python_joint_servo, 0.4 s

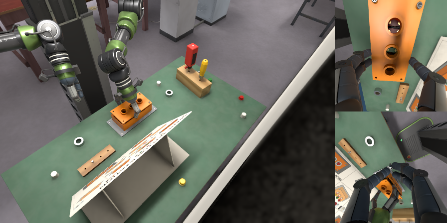R joints -73 -47 135 -47 -92 -81, 200 -163 1014, 13 0 -99, -90 41 -12, 3, tips 0 -10 145, 12 10 146, -12 9 145. L joints -52 -11 102 -29 -71 -124, 321 -23 925, -9 1 -100, 100 0 -9, 79, tips 0 48 145, 12 -48 147, -12 -48 147. Torso joints 816. Base. Camera 778 -320 1604, -38 48 -79, 73 68 6
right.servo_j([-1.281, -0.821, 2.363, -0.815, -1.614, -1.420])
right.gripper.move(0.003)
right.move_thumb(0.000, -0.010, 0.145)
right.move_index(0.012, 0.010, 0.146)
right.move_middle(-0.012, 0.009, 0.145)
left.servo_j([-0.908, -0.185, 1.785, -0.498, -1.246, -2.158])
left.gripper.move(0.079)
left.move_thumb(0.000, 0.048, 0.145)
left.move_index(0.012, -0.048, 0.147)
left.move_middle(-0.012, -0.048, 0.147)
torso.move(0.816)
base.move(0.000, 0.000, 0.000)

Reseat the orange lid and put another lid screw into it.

right.servo_j([-1.282, -0.821, 2.363, -0.815, -1.614, -1.420])
right.gripper.move(0.000)
right.move_thumb(0.000, -0.009, 0.144)
right.move_index(0.012, 0.007, 0.145)
left.servo_j([-0.943, -0.182, 1.763, -0.552, -1.250, -2.125])
left.gripper.move(0.065)
left.move_thumb(0.000, 0.036, 0.145)
left.move_index(0.012, -0.038, 0.147)
left.move_middle(-0.012, -0.038, 0.147)
